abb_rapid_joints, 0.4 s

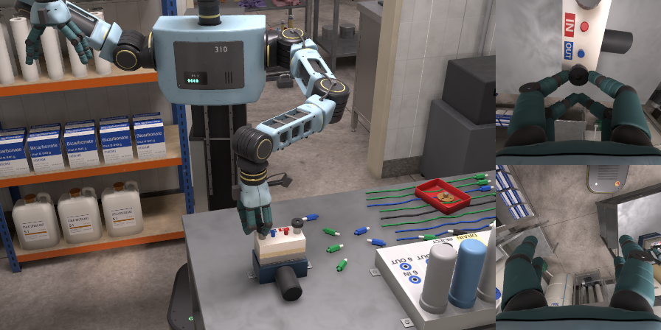R joints 167 58 -130 96 -51 116 123, 363 -331 490, 0 0 -100, 0 100 0, 112, tips 19 -66 131, 19 66 131, -19 66 131, -19 -66 131. L joints 78 23 -78 67 -103 92 62, 576 135 144, 0 0 -100, 94 35 0, 20, tips 19 18 130, 19 -18 131, -19 -5 127, -19 5 127. Torso joints 770. Base. Camera 1599 171 908, -86 -4 -50, -3 100 -2
T_ROB_R: MoveAbsJ [167.3,58.0,-130.2,96.1,-51.2,115.6,123.1], vmax, fine, tool0;
T_ROB_R: g_MoveTo 111.7;
T_ROB_R: Set_thumb [18.6,-65.9,131.1];
T_ROB_R: Set_index [18.6,65.7,131.2];
T_ROB_R: Set_middle [-18.6,65.7,131.2];
T_ROB_R: Set_ring [-18.6,-65.7,131.2];
T_ROB_L: MoveAbsJ [78.0,23.1,-77.7,66.7,-103.5,92.3,62.4], vmax, fine, tool0;
T_ROB_L: g_MoveTo 19.8;
T_ROB_L: Set_thumb [18.5,18.2,130.0];
T_ROB_L: Set_index [18.6,-17.8,130.6];
T_ROB_L: Set_middle [-18.6,-5.4,126.5];
T_ROB_L: Set_ring [-18.6,4.5,126.6];
Set_torso [770.3];
Set_base [0.0,0.0,0.0];

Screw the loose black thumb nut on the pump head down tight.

T_ROB_L: MoveAbsJ [78.9,27.8,-80.6,74.7,-100.9,91.1,3.1], vmax, fine, tool0;
T_ROB_L: g_MoveTo 4.9;
T_ROB_L: Set_thumb [18.4,-6.5,118.9];
T_ROB_L: Set_index [18.6,19.3,108.6];
T_ROB_L: Set_middle [-18.6,17.1,111.1];
T_ROB_L: Set_ring [-18.6,-18.7,111.2];
